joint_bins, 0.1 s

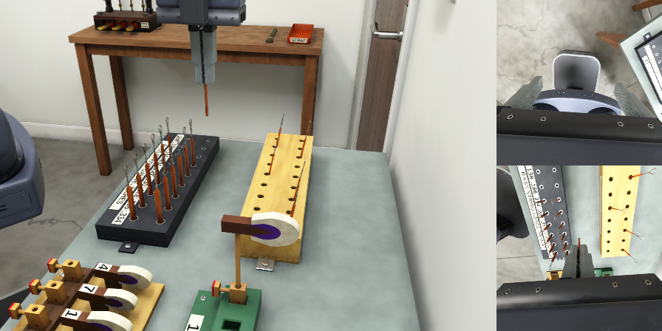R joints 34 2 8 92 -19 77 116, 352 -444 222, 0 0 -100, 65 -76 0, 2. L joints -42 24 2 83 -15 88 46, 377 -5 286, 0 0 -100, 0 -100 0, 110. Torso joints 468. Camera 23 -953 417, 54 68 -50, 78 -63 0

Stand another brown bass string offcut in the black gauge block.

121 127 133 137 126 125 142 0 128 128 128 128 128 128 128 255 128
